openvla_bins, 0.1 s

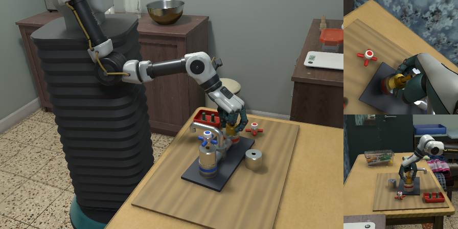R 191 35 1106, 6 86 50, 85 22 -47, 28, tips 14 25 124, 25 67 125, 7 69 125, -10 40 57, -21 40 52. Base. Camera 682, -7 -86 -50

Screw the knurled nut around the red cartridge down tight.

128 128 128 130 158 145 34 128 128 128 128 128 128 128 128 128 128 128 128 128 128 128 128 128 128
